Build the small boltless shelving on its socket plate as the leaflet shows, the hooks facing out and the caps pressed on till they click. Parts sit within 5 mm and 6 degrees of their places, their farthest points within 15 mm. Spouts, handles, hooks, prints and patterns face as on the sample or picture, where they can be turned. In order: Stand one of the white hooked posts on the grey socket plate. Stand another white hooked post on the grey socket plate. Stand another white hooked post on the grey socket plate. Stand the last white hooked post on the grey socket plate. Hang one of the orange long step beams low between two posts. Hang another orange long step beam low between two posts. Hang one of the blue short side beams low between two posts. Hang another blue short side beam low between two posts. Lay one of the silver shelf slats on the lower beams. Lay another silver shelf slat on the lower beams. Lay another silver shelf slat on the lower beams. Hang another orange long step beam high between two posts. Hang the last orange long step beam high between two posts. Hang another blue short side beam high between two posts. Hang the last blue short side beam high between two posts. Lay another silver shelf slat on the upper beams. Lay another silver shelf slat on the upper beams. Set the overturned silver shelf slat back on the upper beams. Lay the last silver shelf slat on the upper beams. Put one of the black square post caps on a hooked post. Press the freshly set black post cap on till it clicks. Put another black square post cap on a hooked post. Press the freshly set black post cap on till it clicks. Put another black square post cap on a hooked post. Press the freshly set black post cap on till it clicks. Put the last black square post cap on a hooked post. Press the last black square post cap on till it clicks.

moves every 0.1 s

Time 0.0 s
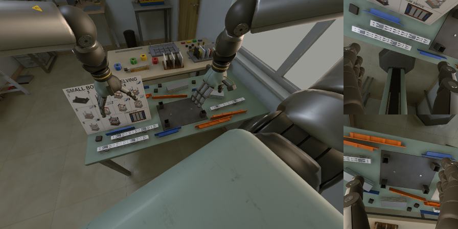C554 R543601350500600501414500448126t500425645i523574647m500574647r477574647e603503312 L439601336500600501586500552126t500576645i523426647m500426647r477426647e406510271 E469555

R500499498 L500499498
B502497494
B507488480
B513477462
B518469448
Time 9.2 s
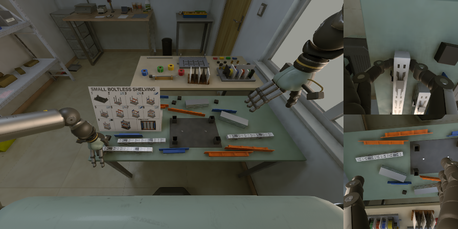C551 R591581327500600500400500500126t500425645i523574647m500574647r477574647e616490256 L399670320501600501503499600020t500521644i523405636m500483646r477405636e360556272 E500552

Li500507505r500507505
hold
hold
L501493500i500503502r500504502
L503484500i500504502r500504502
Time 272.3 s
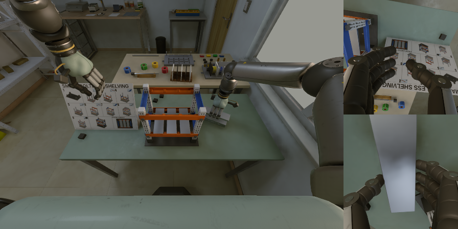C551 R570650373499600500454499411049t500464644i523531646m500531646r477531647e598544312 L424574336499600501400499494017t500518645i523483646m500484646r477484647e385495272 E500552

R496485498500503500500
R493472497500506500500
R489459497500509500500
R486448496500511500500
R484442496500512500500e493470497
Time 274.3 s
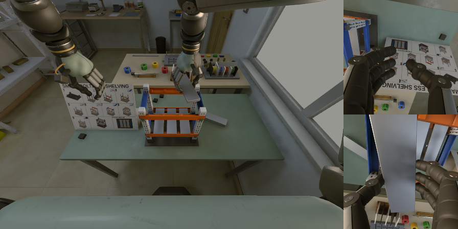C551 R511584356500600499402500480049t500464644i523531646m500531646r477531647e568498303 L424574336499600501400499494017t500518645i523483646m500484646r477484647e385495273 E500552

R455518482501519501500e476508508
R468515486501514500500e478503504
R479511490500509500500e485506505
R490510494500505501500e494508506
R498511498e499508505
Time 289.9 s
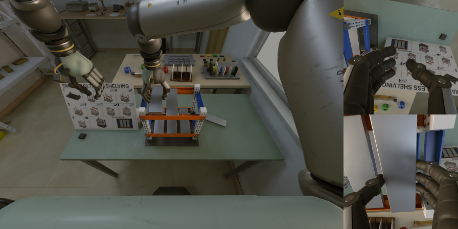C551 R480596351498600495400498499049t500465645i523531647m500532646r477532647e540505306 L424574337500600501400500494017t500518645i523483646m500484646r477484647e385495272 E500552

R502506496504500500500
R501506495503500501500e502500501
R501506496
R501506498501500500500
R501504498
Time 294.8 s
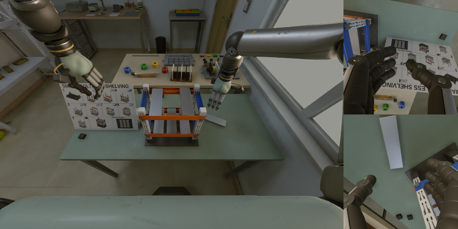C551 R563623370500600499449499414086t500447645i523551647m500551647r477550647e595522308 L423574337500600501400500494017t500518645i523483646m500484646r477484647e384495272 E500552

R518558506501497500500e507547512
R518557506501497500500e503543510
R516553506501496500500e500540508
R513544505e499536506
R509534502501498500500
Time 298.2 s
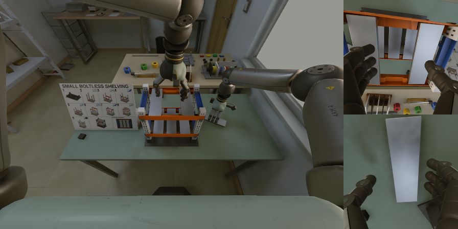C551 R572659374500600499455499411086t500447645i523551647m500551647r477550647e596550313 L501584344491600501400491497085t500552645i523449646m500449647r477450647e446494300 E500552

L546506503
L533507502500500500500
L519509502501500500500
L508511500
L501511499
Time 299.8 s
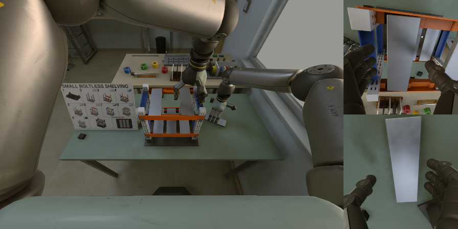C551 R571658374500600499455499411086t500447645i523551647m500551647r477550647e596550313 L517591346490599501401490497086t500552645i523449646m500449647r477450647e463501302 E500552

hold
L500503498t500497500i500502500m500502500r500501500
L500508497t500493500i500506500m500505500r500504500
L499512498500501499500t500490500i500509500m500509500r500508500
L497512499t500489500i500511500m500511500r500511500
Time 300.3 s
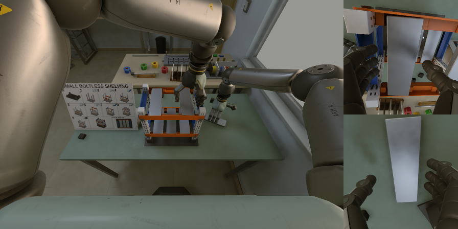C551 R571658374500600499455499411086t500447645i523551647m500551647r477550647e596550313 L517594345490600501400490498073t500546645i523455646m500455647r477454647e462503304 E500552

L497511499i500512500m500512500r500511500
L498509498i500512500m500512500r500511500
L499505498t500496500i500505500m500505500r500505500
Lt500496500i500505500m500505500r500505500
L498500499t500495500i500503500m500503500r500505500
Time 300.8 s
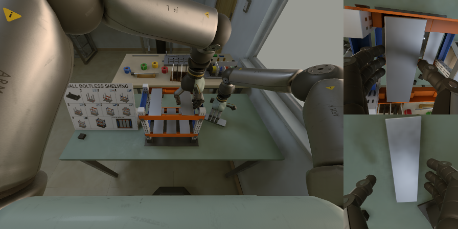C551 R571658374500600499455499411086t500447645i523551647m500551647r477550647e596549313 L517598345490600501400490498055t500539645i523466646m500466647r477466647e461505305 E500552

Lt500495500
Lt500499500i500500501m500501500r500501500
L499499499t500485497i500507499m500507499r500507499
L499497499t500471491i500515496m500515496r500515496
L499493499t500462485i500521494m500521494r500520494
L499486499t500467488i500518495m500519495r500519495e504492494
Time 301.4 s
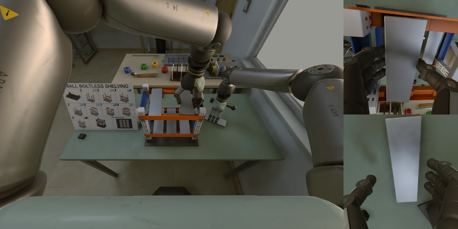C551 R571658374500600499455499411086t500447645i523551647m500551647r477550647e596550313 L517596345490600501400490498049t500535644i523468646m500468646r477468647e461505305 E500552

L499480498t500468490i500518496
L499482498t500471491i500517496m500517496r500517496
L499487498t500473492i500516497
L499492499t500474493m500516497r500515497
L499496499t500475493i500515497m500515497
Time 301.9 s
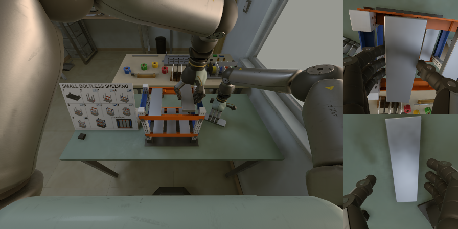C551 R571659374500600499455499411086t500447645i523551647m500551647r477550647e596550313 L517590345490600501400490498049t500535645i523468646m500468646r477468647e462500302 E500552

hold
Lt500476493r500514497
hold
Lt500476494i500514497m500514497
L497499499
L492499499501500499500
L484498499501500498500
L471498499500500496500
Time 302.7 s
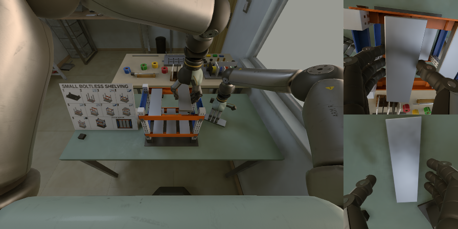C551 R571659374500600499455499411086t500447645i523551647m500551647r477550647e595550313 L512589345492600502400492498049t500535645i523468646m500468646r477468647e457500303 E500552

L462498499500500494500
L463500499500501494500
L473502498500501496500
L486506498500500498500
L496508499e496504502
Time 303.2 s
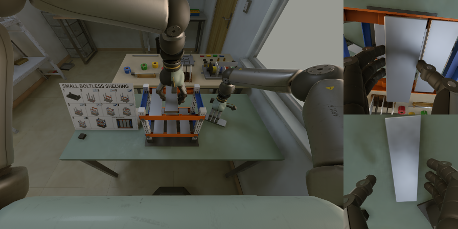C551 R572658374500600499455499411086t500447645i523551647m500551647r477550647e596550313 L499591345500600502400500499049t500535645i523468646m500468646r477468647e437500305 E500552

L499506499
L499502499
hold
hold
hold
hold
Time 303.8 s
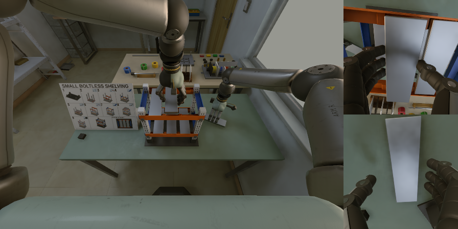C551 R572658374500600499455499411086t500447645i523551647m500551647r477550647e596549313 L499592346500600502400500499049t500535645i523468646m500468646r477468647e436500305 E500552

L500500497499500499500
L500500495498500498500
L500501496497500499500
L499502499496500499500
L499503503497500500500
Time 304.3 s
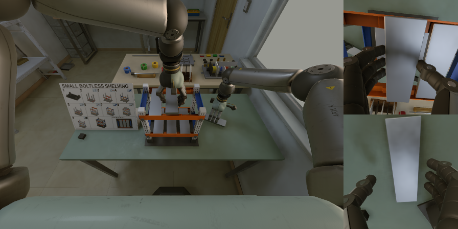C551 R572658374500600499455499411086t500447645i523551647m500551647r477550647e596550313 L499593345502600497400502499049t500535645i523468646m500468646r477468647e436501306 E500552

L499503505
L499504503502500500500
L499505499504500500500
L499507497504500500500
L499507496503500500500
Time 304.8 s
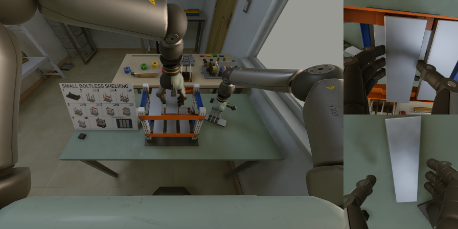C551 R572658374500600499455499411086t500447645i523551647m500551647r477550647e596550313 L499596346501600500400501499049t500535645i523468646m500468646r477468647e436503307 E500552

L499507497
L499506497
hold
L499501497
hold
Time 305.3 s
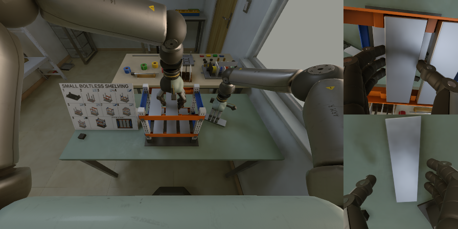C551 R572658374500600499455499411086t500447645i523551647m500551647r477550647e596550313 L499599345501600502400501499049t500535645i523468646m500468646r477468647e436503308 E500552

hold
L499500498t500482496i500511498m500511498r500510498
L500500499t500494499i500504499m500504499r500504499
Lt500501500i500499500m500499500r500499500
L500499498
L500499498i500499500m500499500r500499500
Lt500500499i500499500m500499500r500499500
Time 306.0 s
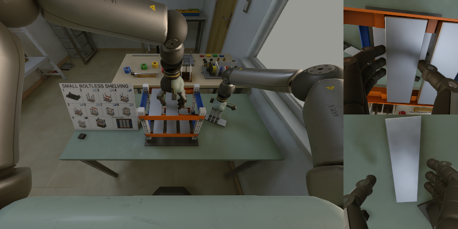C551 R572658374500600499455499411086t500447645i523551647m500551647r477550647e596550313 L500598345501600501400501499053t500538645i523467647m500467646r477467647e436503308 E500552

L500497499t500502500i500497500m500497500r500497500
L500494499t500503500i500497500m500496500r500496500
L499489499i500497500m500497500r500497500
L499486499
L498483499t500500501i500498500m500498500r500498500
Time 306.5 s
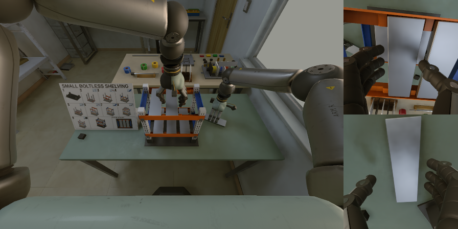C551 R572658374500600499455499411086t500447645i523551647m500551647r477550647e596549313 L500594345501600501400501499059t500541645i523464646m500464646r477464647e436502307 E500552

L495483498t500499500e500490493
L488486498
L479490496
L465491495
L453490494
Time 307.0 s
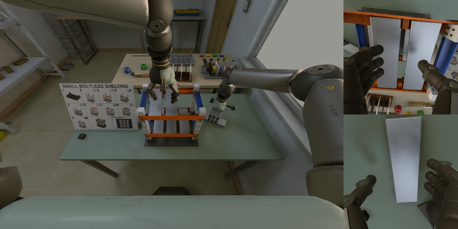C551 R571658374500600499455499411086t500447645i523551647m500551647r477550647e596550313 L488587344501600501400501499059t500540645i523463646m500463646r477463647e427497302 E500552

L445488492
L441487491e458493479
L440487492500500501500e460493476
L440487492e462496475
L443487492499500501500
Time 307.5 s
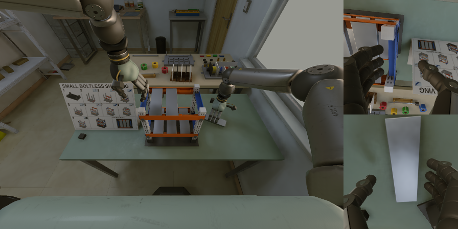C551 R572658374500600499455499411086t500447645i523551647m500551647r477550647e596550313 L456581340501600502400501499059t500540645i523463646m500463646r477463647e403494290 E500552

L445488492
L451489493
L455490494e480501480
L458491494e484500482
L462491494
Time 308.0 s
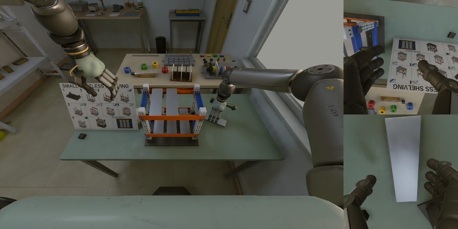C551 R572658374500600499455499411086t500447645i523551647m500551647r477550647e596550313 L431576337501600501400501499059t500540645i523463646m500463646r477463647e388495277 E500552

L472493496
L483496497
L492498498
hold
L500499499500500501500
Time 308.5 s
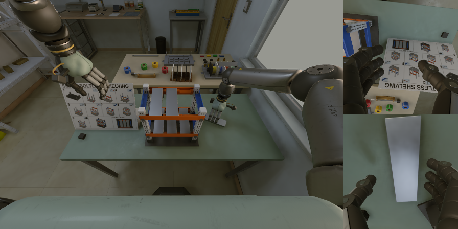C551 R572658374500600499455499411086t500447645i523551647m500551647r477550647e596550313 L424574337500600501400500499059t500540645i523463646m500463646r477463647e384496273 E500552

hold
hold
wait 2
L501499499
L502499499
hold
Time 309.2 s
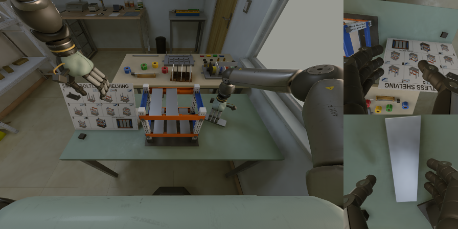C551 R572658374500600499455499411086t500447645i523551647m500551647r477550647e596550313 L424574337500600501400500499059t500540645i523463646m500463646r477463647e384496273 E500552

hold
hold
R497504495t500503500i500498500m500497500r500497500
R494509492501501501500t500507500i500494500m500493500r500494500
R495512494t500510500i500491500m500490500r500491500
R499512497500500500500t500510500i500489500m500489500r500489500
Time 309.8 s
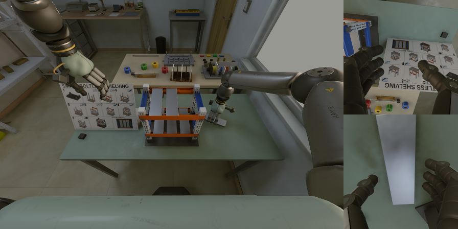C551 R570662372499600500454500411075t500452645i523547647m500545647r477545647e597552313 L424574337500600501400500499059t500540645i523463646m500463646r477463647e384496273 E500552

R500511499t500508500i500489500m500488500r500489500
R500508499t500506500i500488500m500489500r500488500
R500505499t500505500i500495500m500495500r500495500
R500502499t500507500i500495500m500495500r500495500
Rt500505500i500496500
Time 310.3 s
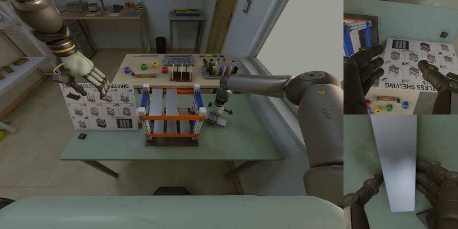C551 R570666372500600500454499411055t500461645i523534647m500533647r477534647e596554314 L424574337500600501400500499059t500540645i523463646m500463646r477463647e384496273 E500552

Rt500505500
Rt500507499i500497499m500496499r500496499
Rt500522495i500490498m500489498r500489498
R500498499t500535487i500483495m500481495r500482495
R500494498t500536486i500482495m500480495r500481495
R500486499t500534488i500481495m500479495r500481495
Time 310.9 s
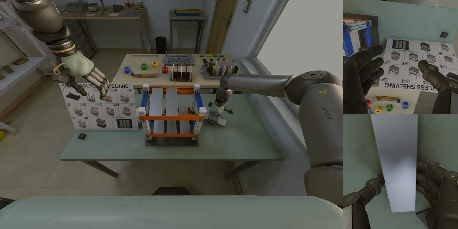C551 R570664372500600500454500411048t500465644i523532646m500532647r477532646e596554313 L424574337500600501400500499059t500540645i523463646m500463646r477463647e384496273 E500552

R500480499t500530490i500482496m500481495r500482496
R500481498t500528491i500483496r500483496
R500486499t500526492i500484496m500483496r500484496
R500493499t500525493i500485497r500485497
R500496499m500484496
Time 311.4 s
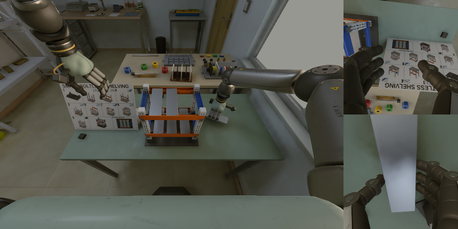C551 R570658372500600500454500411049t500465644i523532646m500532647r477532646e598549312 L424574337500600501400500499059t500540645i523463646m500463646r477463647e384496273 E500552

hold
Rt500525493
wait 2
R499493498500502500500
R497485497500505500500
R493472495501508500500
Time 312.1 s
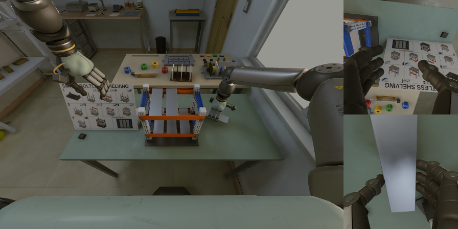C551 R569654372500600500451500413049t500465644i523532646m500532646r477532646e599548312 L424574337500600501400500499059t500540645i523463646m500463646r477463647e384496273 E500552

R490460492500512500500e504479496
R488448491500516500500e503473495
R486442490500518500500e502471494
R485439489500519500500e498464493
R485439489499519500500e493457492
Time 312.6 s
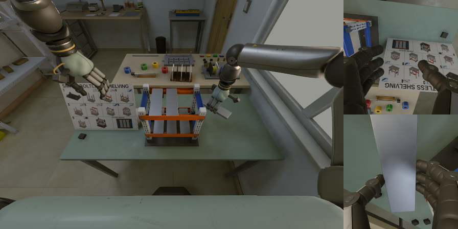C551 R562627367499600501428500431049t500465644i523532646m500532646r477532646e602532308 L424574337500600501400500499059t500540645i523463646m500463646r477463647e384496273 E500552

R485439489499519500500e489454490
R486439489500519500500e486454488
R485438489500519500500e485457487
R484441489499519500500e482461487
R479449489499518500500e478464488
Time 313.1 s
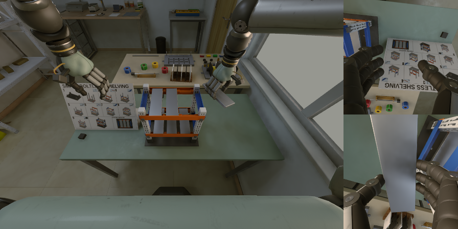C551 R554594362499600501408500461049t500465644i523532646m500532646r477532646e596508300 L424574337500600501400500499059t500540645i523463646m500463646r477463647e384496273 E500552

R473460488500517500500e477471491
R461474487500516500500e474478496
R453488486500515500500e471486502
R451498487500513500500e473496508
R453504487500511500500e475502511
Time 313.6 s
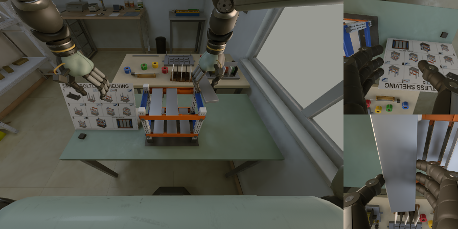C551 R532582355500600501401500489049t500465644i523532646m500532646r477532646e583497299 L424574337500600501400500499059t500540645i523463646m500463646r477463647e385496274 E500552

R462508489500508501500e479505512
R471510491500506501500
R479514492
R486518492
R493516495
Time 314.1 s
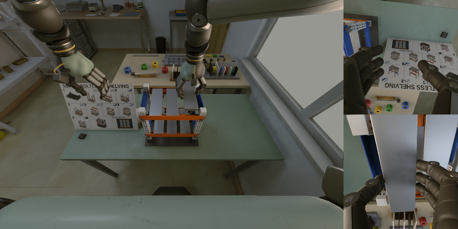C551 R517589351499600501400499499049t500465644i523532646m500532646r477532646e575501304 L424574337500600501400500499059t500540645i523463646m500463646r477463647e385496273 E500552

R499512497
R501507499
hold
R501500499
hold
hold
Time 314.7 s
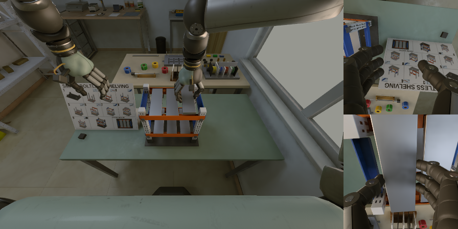C551 R516593350499600501400499499049t500465644i523532646m500532646r477532646e575503305 L424574337500600501400500499059t500540645i523463646m500463646r477463647e384496273 E500552

hold
hold
R502499499
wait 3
R501499497499500501500
R501500496497500501500
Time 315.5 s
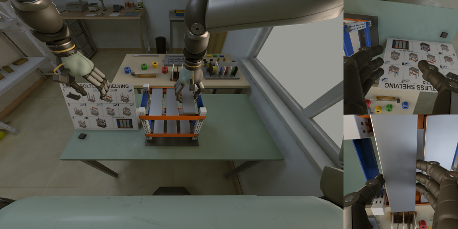C551 R516593350498600499400498499049t500465644i523532646m500532646r477532646e576503305 L424574337500600501400500499059t500540645i523463646m500463646r477463647e385496273 E500552

R501502497496500501500
R500503500495501501500
R500503503
R501503505499500500500
R501504502502499500500
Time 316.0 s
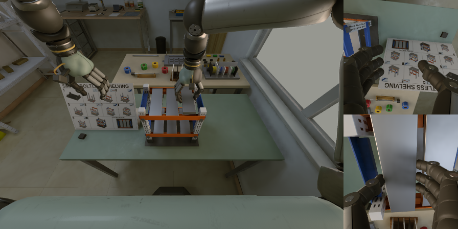C551 R516596351498600494400498499049t500465644i523532646m500532646r477532646e574505307 L424574337500600501400500499059t500540645i523463646m500463646r477463647e385496273 E500552

R501505499504500500500
R501505496504500500500
R501506495503500500500
R501506497502500500500
R501506498
